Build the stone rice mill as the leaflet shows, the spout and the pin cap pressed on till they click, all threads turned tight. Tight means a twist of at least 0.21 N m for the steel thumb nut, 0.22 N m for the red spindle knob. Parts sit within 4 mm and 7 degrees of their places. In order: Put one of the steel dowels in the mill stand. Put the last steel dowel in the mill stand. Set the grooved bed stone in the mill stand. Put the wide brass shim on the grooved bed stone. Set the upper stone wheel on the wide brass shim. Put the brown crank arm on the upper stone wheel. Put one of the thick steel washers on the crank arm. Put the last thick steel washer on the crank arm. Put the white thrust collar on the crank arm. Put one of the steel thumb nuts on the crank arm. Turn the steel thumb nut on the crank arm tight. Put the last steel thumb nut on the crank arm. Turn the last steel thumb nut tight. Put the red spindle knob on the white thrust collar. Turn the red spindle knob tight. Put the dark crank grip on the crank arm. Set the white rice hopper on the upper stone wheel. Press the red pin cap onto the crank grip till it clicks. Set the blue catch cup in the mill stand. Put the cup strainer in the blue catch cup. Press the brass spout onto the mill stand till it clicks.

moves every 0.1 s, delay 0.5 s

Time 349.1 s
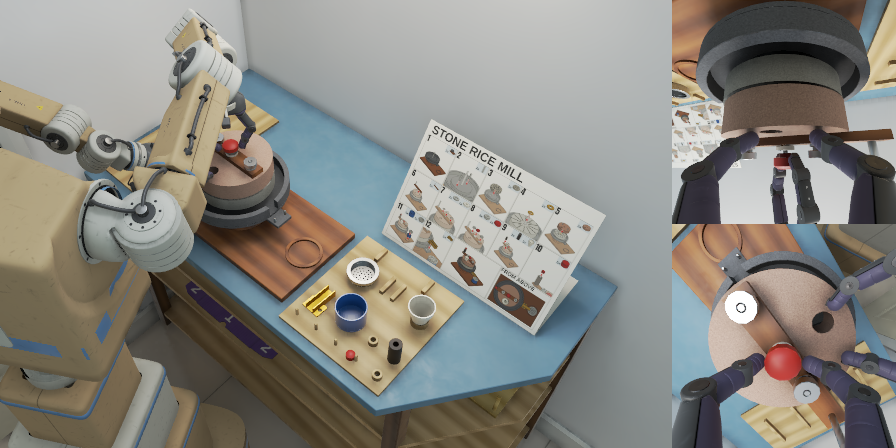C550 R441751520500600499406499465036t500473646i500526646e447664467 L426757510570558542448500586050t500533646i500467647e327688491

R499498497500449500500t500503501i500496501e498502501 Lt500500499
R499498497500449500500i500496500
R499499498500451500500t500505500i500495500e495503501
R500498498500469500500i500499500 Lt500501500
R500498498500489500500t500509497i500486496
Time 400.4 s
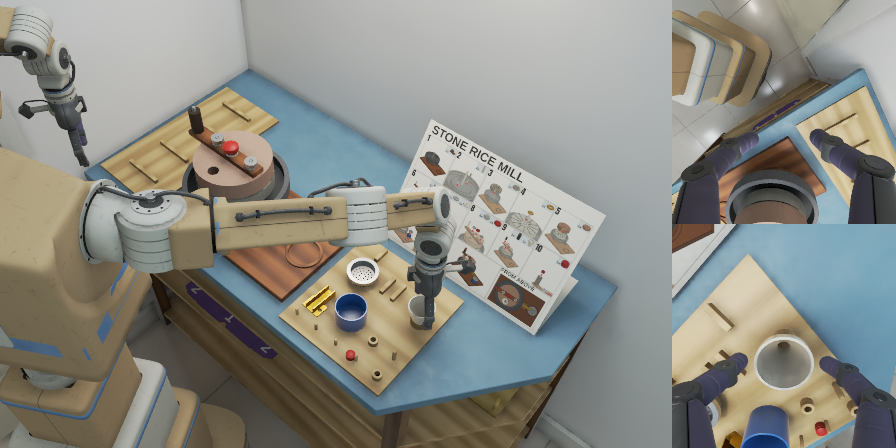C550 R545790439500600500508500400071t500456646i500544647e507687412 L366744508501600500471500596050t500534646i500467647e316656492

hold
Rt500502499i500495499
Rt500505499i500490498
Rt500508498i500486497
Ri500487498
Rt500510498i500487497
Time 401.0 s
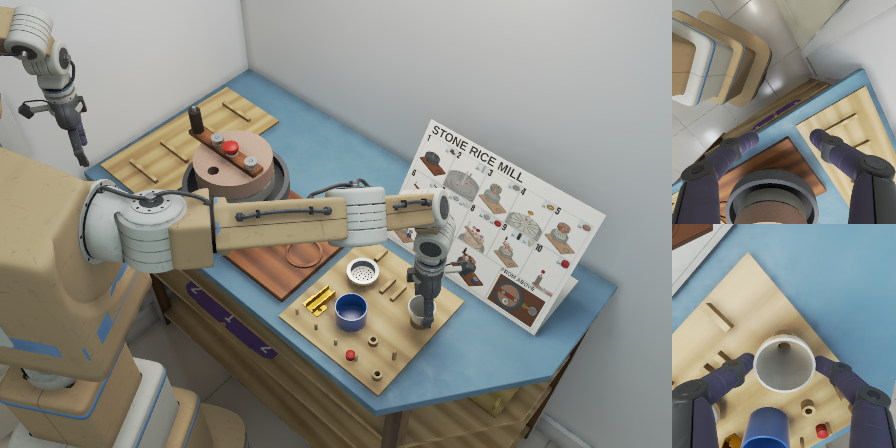C550 R545790439500600500508500400053t500466646i500535647e507687412 L366744508501600500471500596050t500534646i500467647e316656492

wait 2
R498486499i500487498
R495475500500499500500
R482470506500495500500
R467471513500490501500
R457474518500488501500
R452478521501488501500
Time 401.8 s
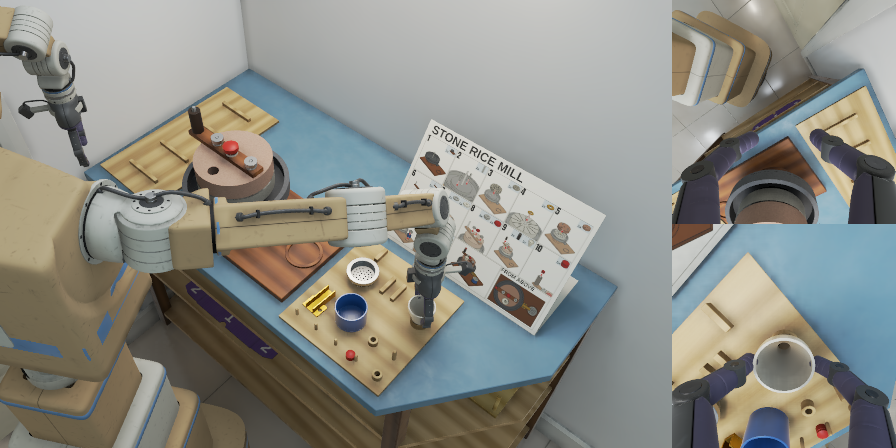C550 R545789439500600500508500400051t500466646i500533646e507686412 L366744508501600500471500596050t500534646i500467647e316656492

R453480523501489501500
R454479525502489501500
R455478527502489501500
R457477527502489500500
R459474528503488500500
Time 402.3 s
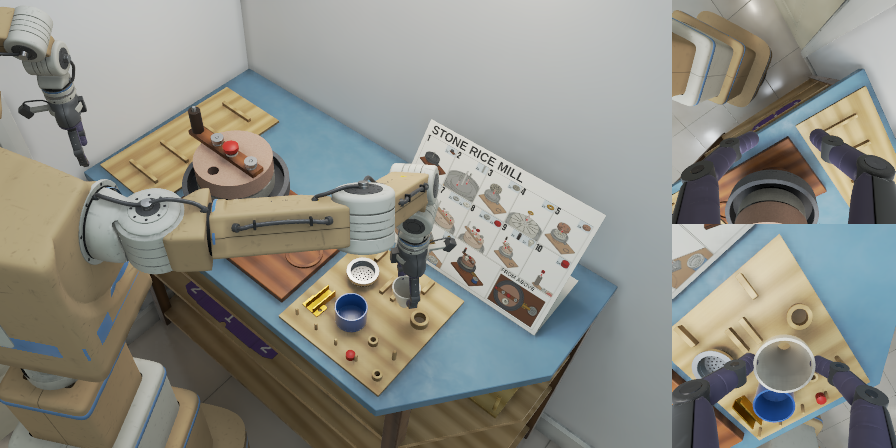C550 R529776447500600501524501403051t500466646i500534646e509678403 L366744508501600500471500596050t500534646i500467647e316656492

R461472528503488500500
R462470528503488499500
R463469529503488499500e493482526
R464468529504487498500e489476529
R465468529503487498500e487474529
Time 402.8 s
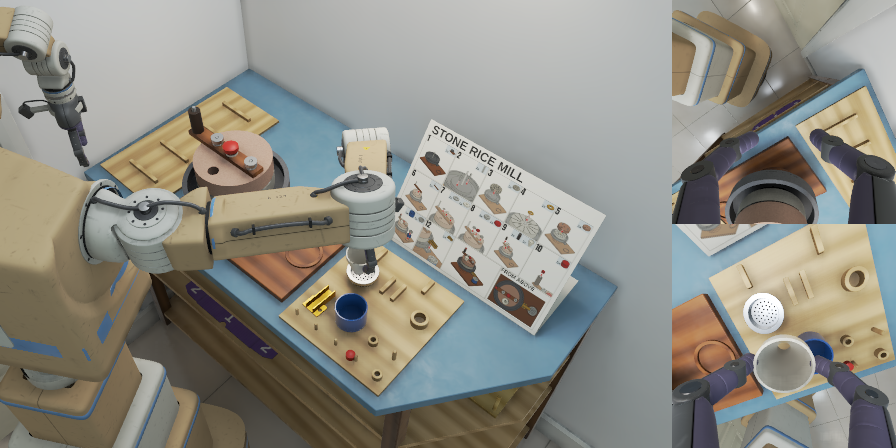C550 R506764461500600505543504410051t500466646i500534646e509675408 L366744508501600500471500596050t500534646i500467647e317656492

R464468530503487498500e482471532
R464468530502487498500e479471532
R463470530501486497500e475475534
R460473530500485498500e470474535
R458478529500486498500e466477535
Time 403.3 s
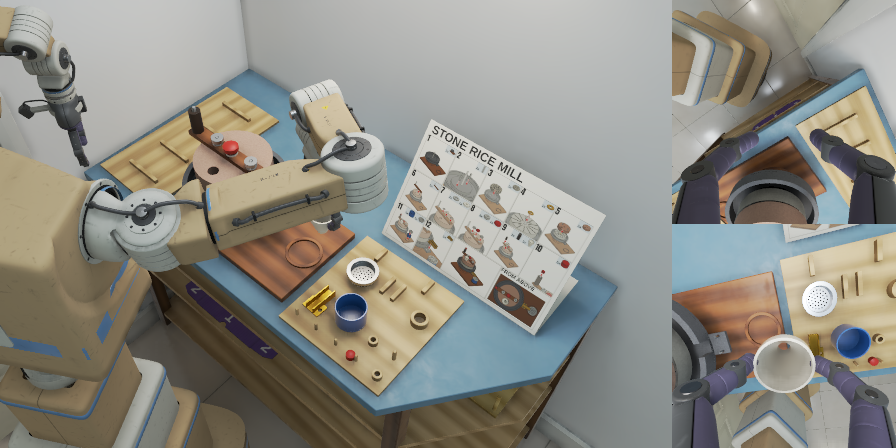C550 R489750475501599511561508421051t500466646i500534646e504665421 L366744508501600500471500596050t500534646i500467647e317656492

R456482528499486498500
R453489526497485499500
R452496524496486499500
R450504521495487500500
R450510519494487501500
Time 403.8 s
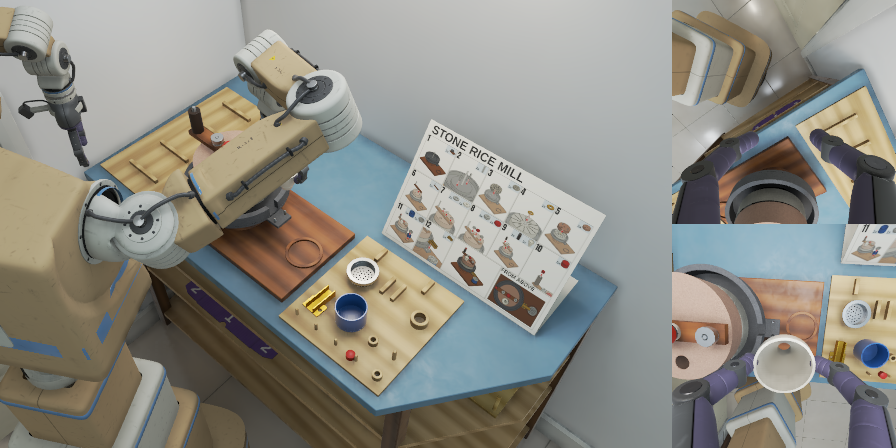C550 R468735493503599513581506441051t500466646i500534646e490650439 L366744508501600500471500596050t500534646i500467647e317655492

R455516514495488501500
R464519510496490501500
R479518505498493501500
R490515501499495500500
R497508499
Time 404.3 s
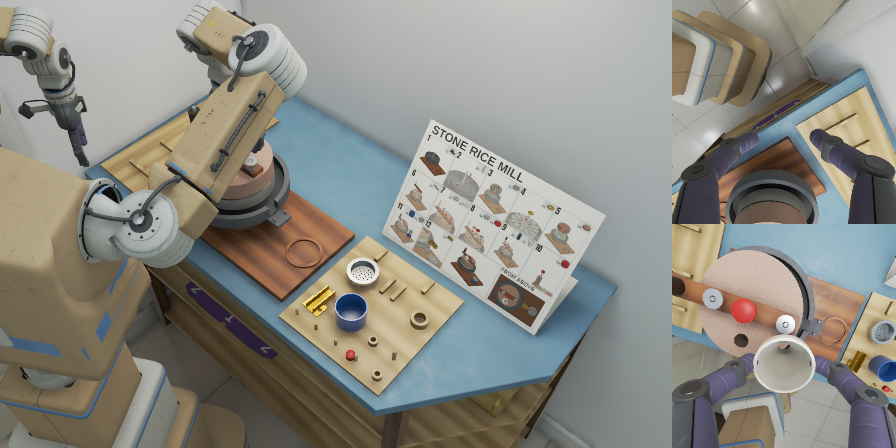C550 R443735506501600504593501463051t500466646i500534646e467649457 L366744508501600500471500596050t500534646i500467647e317655492

hold
R500499498
hold
hold
R500500499
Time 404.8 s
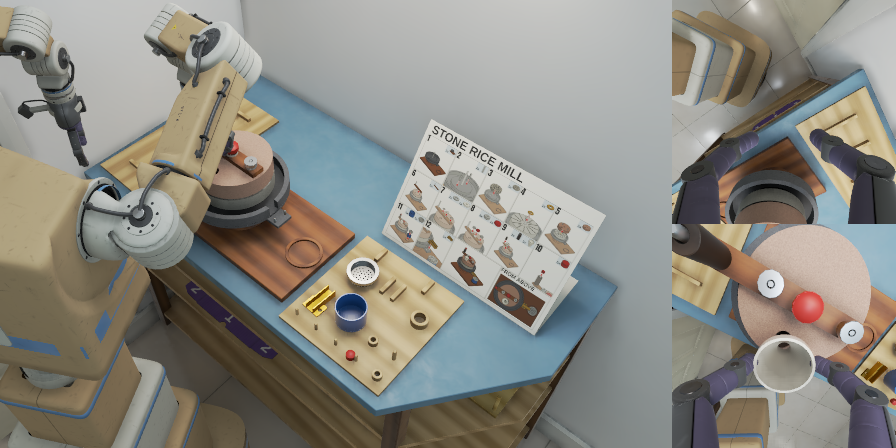C550 R432744509501600500597499475051t500466646i500534646e456655463 L366744508501600500471500596050t500534646i500467647e317655492

R500503499
R500504499
R500504499
R500504498
R499504498
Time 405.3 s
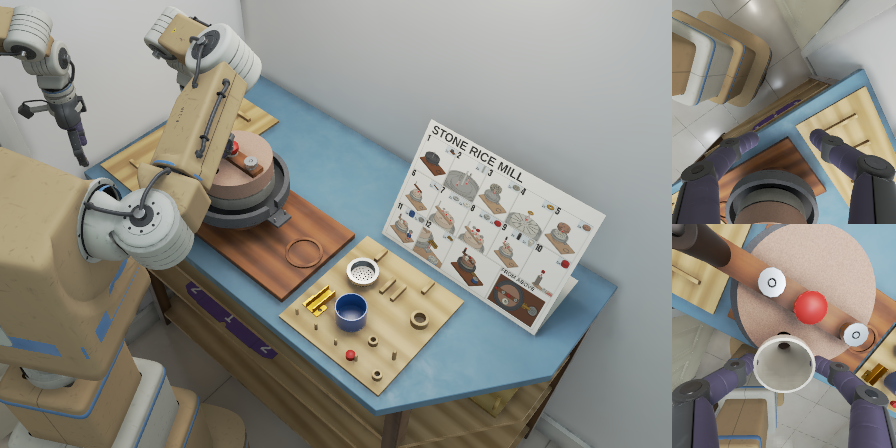C550 R432744509500600500597500474051t500466646i500534646e456655463 L366744508501600500471500596050t500534646i500467647e317655492

R499504498
R500504498
R500504498
R500504498
R499504498
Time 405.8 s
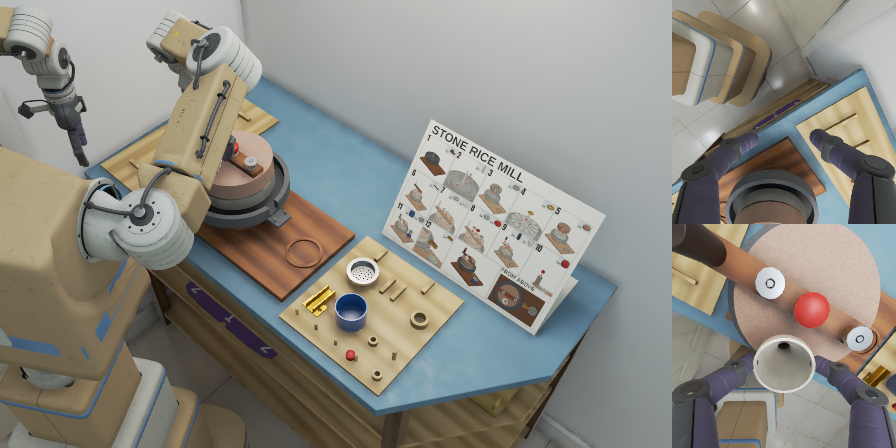C550 R432747509500600500597500474051t500466646i500534646e456657464 L366744508501600500471500596050t500534646i500467647e317655492

R499504498
R500502499
hold
hold
Rt500507499i500489498
